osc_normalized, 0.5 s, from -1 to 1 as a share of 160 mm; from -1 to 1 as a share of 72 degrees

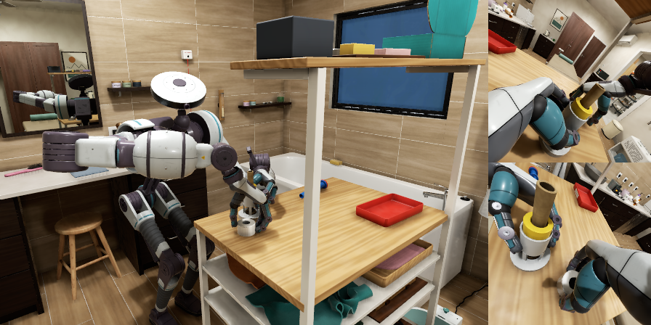R 714 -202 29, -14 -13 -98, 74 65 -19, 56, tips 21 18 153, 30 94 155, 5 96 155. L 655 -100 65, 1 -91 -41, -100 -1 0, 44, tips 21 -22 153, 30 -85 155, 6 -87 154. Camera 1319 -942 519, -61 74 -28, 77 63 -2

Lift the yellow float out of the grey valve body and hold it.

[-0.014, 0.025, 0.512, 0.017, -0.017, 0.000, -0.17, 0.001, -0.037, 0.001, 0.001, 0.060, 0.000, 0.000, 0.043, -0.003, 0.000, 0.000, 0.000, 0.000, 0.000, 0.000, 0.50, 0.000, 0.000, 0.000, 0.000, 0.000, 0.000, 0.007, 0.006, -0.006]
